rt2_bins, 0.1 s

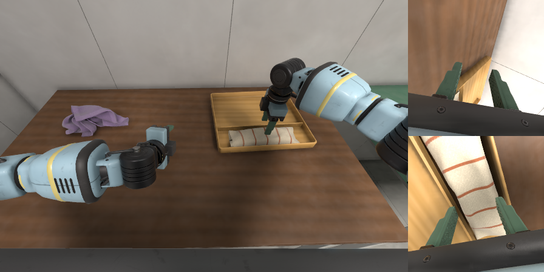R 616 -233 89, 0 1 -100, -100 7 0, 60. L 533 112 124, 85 -14 -50, 50 -6 86, 44. Base. Head 0 50. Camera 165 0 561, 64 0 -77, 0 -100 0

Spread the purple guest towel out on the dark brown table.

0 129 135 136 129 129 103 115 128 128 128 128 128 128 153 128 128 128 128 128
